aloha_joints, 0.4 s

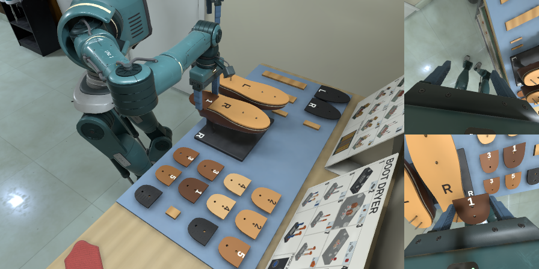R joints 103 62 -101 128 -85 87 -80, 354 -230 217, 1 0 -100, -56 -83 0, 78. L joints 109 59 -95 121 -77 94 -100, 378 230 280, 1 1 -100, 30 -95 0, 92. Torso joints 430. Base. Camera 348 -972 786, -1 72 -70, 100 1 0
[1.902, 1.024, -1.665, 2.111, -1.342, 1.647, -1.753, 0.84, 1.806, 1.084, -1.761, 2.240, -1.484, 1.516, -1.401, 0.71, 0.430, 0.000, 0.000, 0.000]

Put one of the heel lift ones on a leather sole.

[1.901, 1.024, -1.666, 2.112, -1.343, 1.645, -1.752, 0.84, 1.793, 0.901, -1.720, 2.169, -1.453, 1.508, -1.291, 0.65, 0.430, 0.000, 0.000, 0.000]
